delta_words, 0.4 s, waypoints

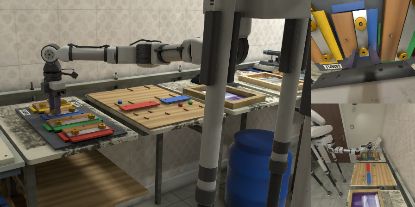R -384 430 1293, 0 100 0, 67 0 -74, 34. Base. Camera 478, 1 29 96, 100 -3 0

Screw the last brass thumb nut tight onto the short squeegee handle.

R near 1 ccw 53 close 1 B500500500
